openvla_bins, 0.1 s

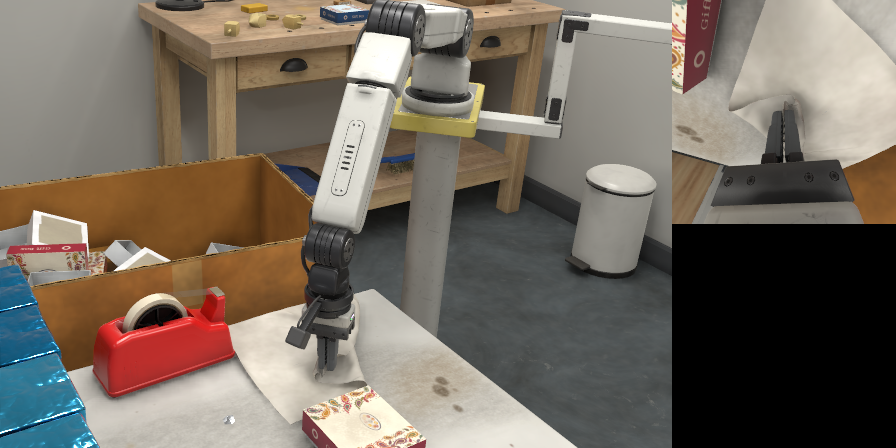R -12 201 1218, -2 90 43, -95 -15 26, 2. Camera 1497, 5 -90 -44

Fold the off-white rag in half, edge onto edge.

141 120 125 130 113 123 1
